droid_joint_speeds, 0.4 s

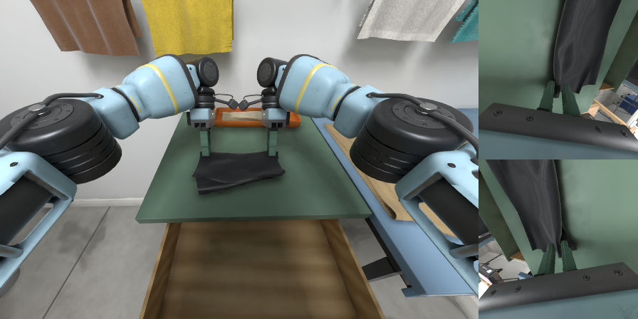R joints 131 1 -97 33 113 -115 -56, 600 -97 834, -48 -2 -88, 88 2 -48, 13. L joints 130 4 -93 37 111 -114 -53, 599 98 834, -46 -1 -89, -89 0 46, 16. Torso joints 253. Base. Head 0 45. Camera 241 0 1155, 71 0 -71, 0 -100 0

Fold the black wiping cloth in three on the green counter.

[0.11, 0.14, 0.06, 0.28, -0.03, 0.12, 0.15, 0.88, 0.10, 0.11, 0.05, 0.21, -0.04, 0.09, 0.11, 0.85, 0.000, 0.000, 0.000, 0.000, 0.00, 0.00]
